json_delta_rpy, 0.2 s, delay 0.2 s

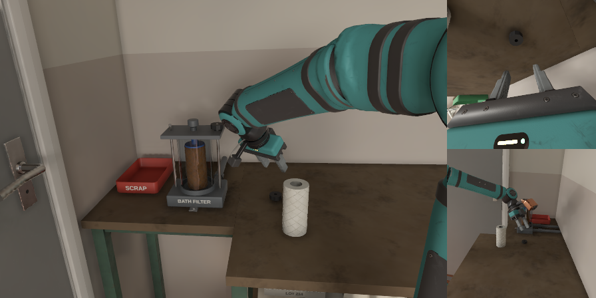R 598 -206 112, 18 -58 -79, 96 29 0, 48. Camera -50 324 469, 81 -47 -35, -51 -86 -4

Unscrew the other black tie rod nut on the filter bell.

{"arm": {"position": {"x": 11.2, "y": 15.9, "z": 43.3}, "rotation": {"roll": 10.4, "pitch": 0.9, "yaw": -10.9}}}
